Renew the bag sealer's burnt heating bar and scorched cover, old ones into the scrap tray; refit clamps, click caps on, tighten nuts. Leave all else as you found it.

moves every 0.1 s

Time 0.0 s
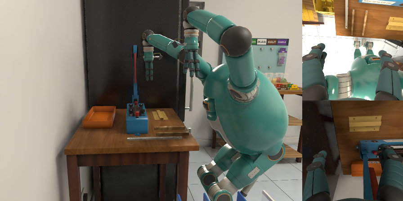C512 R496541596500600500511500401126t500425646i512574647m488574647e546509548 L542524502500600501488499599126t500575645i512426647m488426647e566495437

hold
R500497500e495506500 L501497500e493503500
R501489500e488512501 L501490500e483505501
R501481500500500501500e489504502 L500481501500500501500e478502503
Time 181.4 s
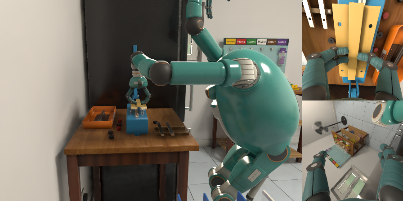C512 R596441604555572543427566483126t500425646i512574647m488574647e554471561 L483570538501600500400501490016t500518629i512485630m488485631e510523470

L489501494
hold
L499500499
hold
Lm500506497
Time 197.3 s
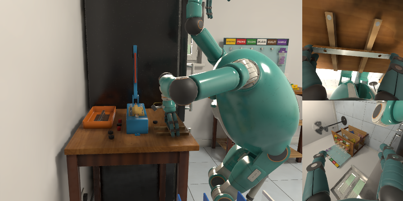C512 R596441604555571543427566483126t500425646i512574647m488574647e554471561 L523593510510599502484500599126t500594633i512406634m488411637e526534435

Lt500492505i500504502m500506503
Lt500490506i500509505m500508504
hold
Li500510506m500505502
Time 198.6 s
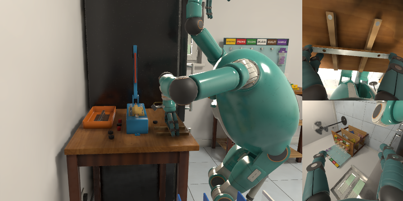C512 R596441604555571543427566483126t500425646i512574647m488574647e554471561 L523592510510599502484500599126t500592634i512407634m488420641e526534435

L499479500
L499465500
L498455502
L491453508
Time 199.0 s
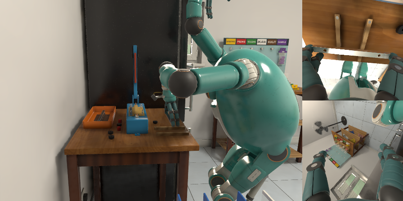C512 R596441604555571543427566483126t500425646i512574647m488574647e554471561 L523578510510599502484499599126t500593634i512408635m488420641e525527435

L481460515
L469478526
L460496533i500512506
L457505537e479504541
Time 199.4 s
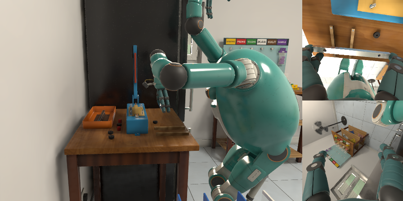C512 R596441604555571543427566483126t500425646i512574647m488574647e554471561 L511567520511599502484500599126t500593634i512408635m488420641e518524447

L457505537
L460505534
L465505529500500501500
L475504521
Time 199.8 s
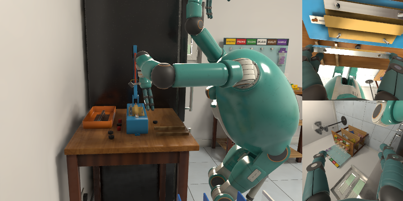C512 R596441604555572543427566483126t500425646i512574647m488574647e554471561 L494569535511599502484500599126t500593634i512409635m488420641e511525464

L483502513
L491501506
L496501502
L499501501
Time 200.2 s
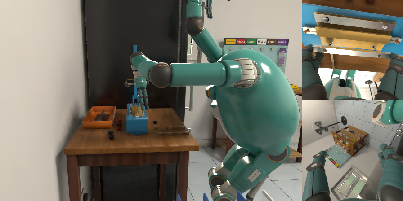C512 R596441604555572543427566483126t500425646i512574647m488574647e554471561 L489570538511599502484500599126t500593634i512409635m488420641e510525469

hold
hold
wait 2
L500504499
L500508499501499500500
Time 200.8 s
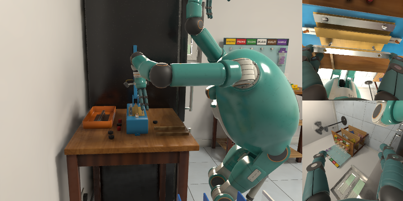C512 R596441604555571543427566483126t500425646i512574647m488574647e554471561 L489571538510599502484500599126t500593634i512409635m488420641e510525469

L501509499
L500507500
L500504500
hold
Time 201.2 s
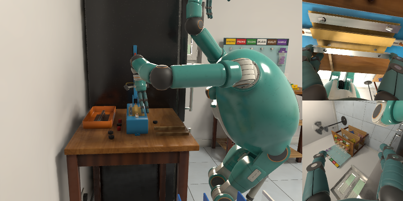C512 R596441604555571543427566483126t500425646i512574647m488574647e554471561 L489574538510599503483499599126t500593634i512409635m488420641e510527468

hold
L500504500
L500508500
L500509500
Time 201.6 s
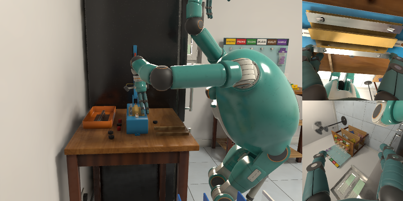C512 R596441604555572543427566483126t500425646i512574647m488574647e554471561 L489575538511599503483499599126t500593634i512409635m488420641e510528468

L500508500t500496503i500509505
L500505500t500499501i500503502
L500505500t500501499i500499499m500501500
Lt500502498i500497498m500499499
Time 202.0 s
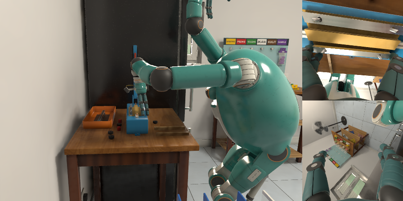C512 R597441605555572543427566483126t500425646i512574647m488574647e554471561 L489577539511599502483500599126t500594633i512408635m488418640e510529468

Lt500503497i500496498m500498498
Lt500505496i500495497m500496498
Lt500504496i500495497m500486493
Lm500483491
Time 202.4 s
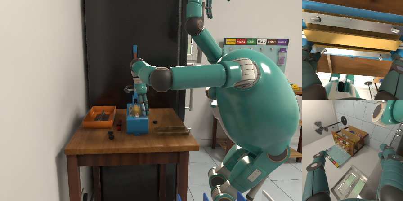C512 R596441604555571543427566483126t500425646i512574647m488574647e554471561 L489578538511599502483500599126t500598630i512403632m488413637e510529468

Lm500483490
Lm500493495
Lm500500499
Lm500503502
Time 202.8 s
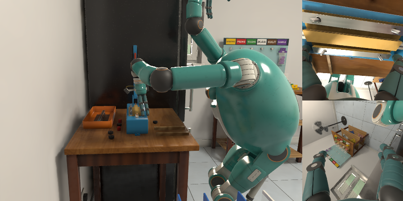C512 R596441604555571543427566483126t500425646i512574647m488574647e554471561 L489578538510599503483499599126t500599628i512402631m488400630e510529468

hold
hold
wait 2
L500486500
L500472500
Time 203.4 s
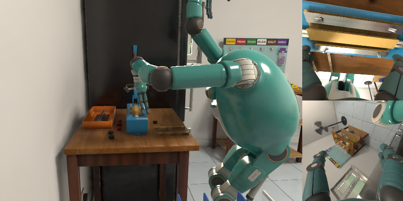C512 R596441604555571543427566483126t500425646i512574647m488574647e554471561 L489574538510599503483499599126t500599628i512402631m488401631e510528468

L499469500
L500476499
L500486500
hold
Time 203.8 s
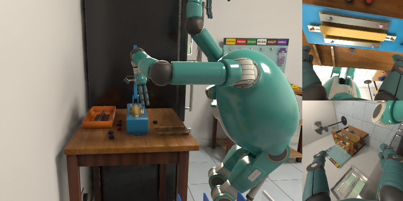C512 R596441604555572543427566483126t500425646i512574647m488574647e554471561 L489565538510599503483499599126t500599628i512402631m488401631e510523468

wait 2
Lt500499501i500501501m500501501
Lt500493506i500506505m500507505
Lt500485512i500515511m500516511
Lt500479515i500521513m500522513
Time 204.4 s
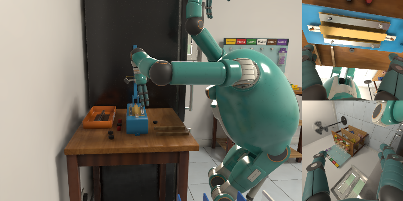C512 R596441604555571543427566483126t500425646i512574647m488574647e554471561 L489565538510599503483499599126t500591635i512410637m488410637e510523468

Lt500481512i500520511m500519511
Li500513507
hold
hold
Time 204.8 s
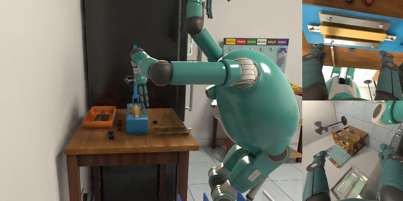C512 R596441604555571543427566483126t500425646i512574647m488574647e554471561 L489565538510599503483499599126t500575645i512425646m488425646e510523468

Lt500500501m500501501
L494499495t500492501i500509500m500510501
L483498486500501501500t500488500i500512500m500513500
L472497477500502502500i500511500m500512500
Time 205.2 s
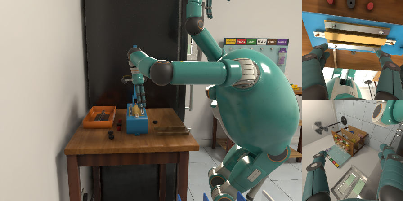C512 R596441604555572543427566483126t500425646i512574647m488574647e554471561 L485565534510600503484499599113t500566646i512435647m488436647e510523467

L464497470499502503500t500491499i500511499m500511499
L459497466499502503500t500493500i500511500m500512500
L458497464499502503500t500494500i500511500m500512500
L463507468499502503500t500494500i500512500m500513500
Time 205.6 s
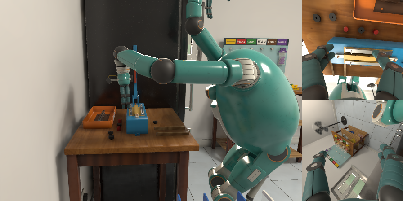C512 R596441604555572543427566483126t500425646i512574647m488574647e554471561 L467564520506600502487499599092t500558646i512447647m488449647e511521463

L472524476499502504500t500494500i500512500m500512500
L483537486499502504500t500493500i500512500m500512500
L493541494499502503500t500492500i500512500m500512500
L499536499499501502500t500491500i500512500m500512500
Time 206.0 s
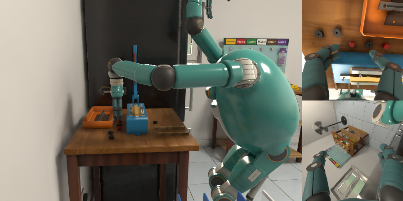C512 R596441604555572543427566483126t500425646i512574647m488574647e554471561 L461579514502600500490500599071t500550646i512461647m488463647e512526461

L501525501500500502500t500490500i500512500m500512500
L501514501t500490500i500512500m500512500
L500507500500500501500t500491500i500512500m500511500
L500503500t500488500i500506500m500505500
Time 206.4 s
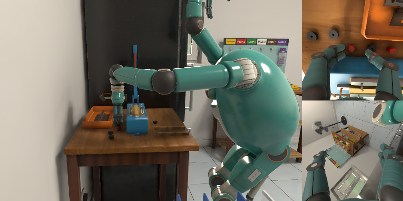C512 R596441604555572543427566483126t500425646i512574647m488574647e554471561 L461585515500600500490500599046t500538646i512475647m488476647e512530460

Lt500488500i500505500m500505500
Lt500488500i500503500
Lt500498500i500502500m500501500
Lt500497499i500505499m500504499
Lt500496500i500501500m500501500
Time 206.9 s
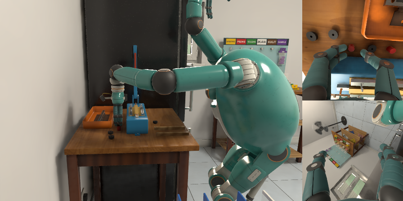C512 R596441604555572543427566483126t500425646i512574647m488574647e554471561 L461585515500600500490500599033t500528646i512479647m488479646e512530460

Lt500496500i500502500m500501500
Lt500494499i500503499m500503499
L500504499t500497500i500499500m500499500
L501510498
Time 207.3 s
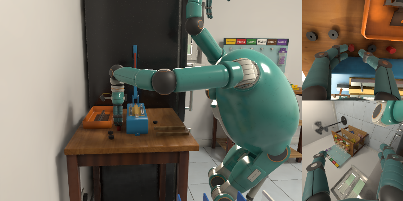C512 R596441604555571543427566483126t500425646i512574647m488574647e554471561 L461585515500600500490500599024t500523645i512481646m488481646e512530460

L501514498t500493501i500504501m500507501
L501513500t500489500i500506500m500509500
L501510500t500498500i500502500m500501500
Lt500495498i500506499m500504499
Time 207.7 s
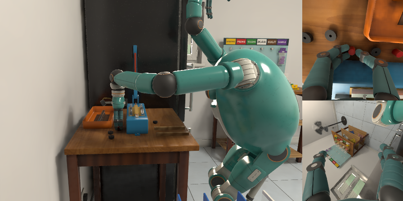C512 R596441604555571543427566483126t500425646i512574647m488574647e554471561 L461591514500600500490500599012t500515646i512484647m488486646e513533460

Lt500499500i500502500m500501500
Lt500495499i500503499m500504499
Lt500493498i500504498m500505498
Lt500495498i500503499m500503499
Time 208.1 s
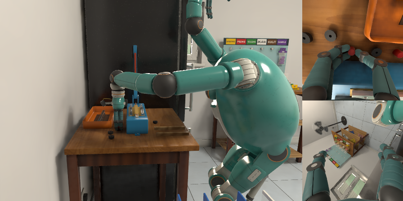C512 R596441604555571543427566483126t500425646i512574647m488574647e554471561 L462591514500600500490500599010t500513645i512486646m488487646e513533460

Li500503499
Lt500496498i500504499m500503499
Lm500504499
L500492500t500495499
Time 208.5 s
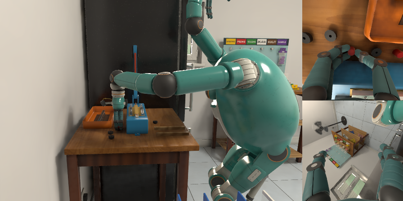C512 R596441604555571543427566483126t500425646i512574647m488574647e554471561 L461591514500600500490500599009t500513645i512486646m488487646e513533459

L499477500
L499461501
L500450500t500494498i500505499m500505499
L504447499500492499500i500506498
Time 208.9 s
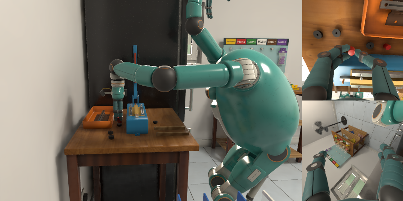C512 R596441604555571543427566483126t500425646i512574647m488574647e554471561 L461576514500600500490500599009t500513645i512486646m488488646e512526460

L511453498500478500500t500493497
L518468497499464500500m500506498
L522483496500453500500i500506498
L525494496500447500500t500492497i500507498m500506498
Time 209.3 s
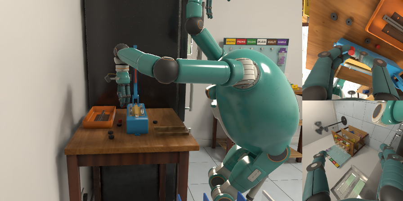C512 R596441604555571543427566483126t500425646i512574647m488574647e554471561 L468561513499600500445500583008t500512645i512486646m488488646e514519456

L526498496500446499500
L525499496500448499500e508496483
L523499496500451500500
L519499497500458500500
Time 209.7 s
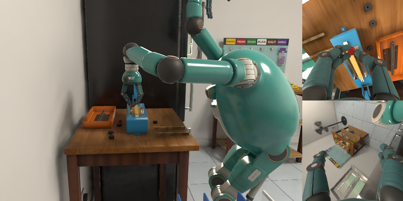C512 R596441604555572543427566483126t500425646i512574647m488574647e554471561 L479560511499600500402499522008t500512645i512486647m488488646e517518449

L513500498500470499500
L508500499500483499500
L504500499500492500500
L501500500500497500500
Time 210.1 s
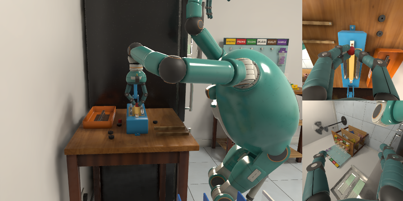C512 R596441604555571543427566483126t500425646i512574647m488574647e554471561 L483560511500600500400500491008t500512645i512486647m488488646e518518446

L500500500
hold
hold
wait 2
L499512501
